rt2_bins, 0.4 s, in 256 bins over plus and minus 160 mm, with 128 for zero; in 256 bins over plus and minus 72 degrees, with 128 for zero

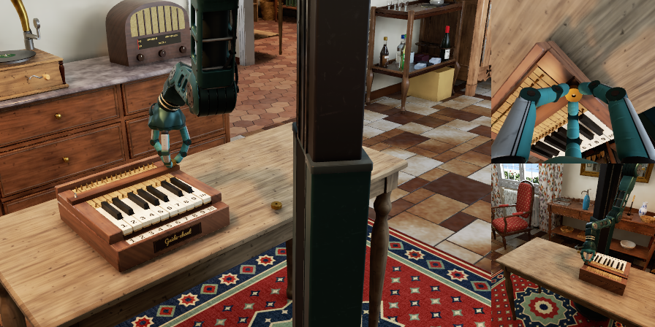R 225 -379 113, 1 1 -100, -81 59 0, 20, tips 0 -16 151, 16 9 151, -18 11 152. Base. Camera 92 971 680, -5 -92 -40, -100 6 -3

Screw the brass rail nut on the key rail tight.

0 128 128 127 128 128 115 246 128 128 128 128 128 128 128 127 127 128 128 128
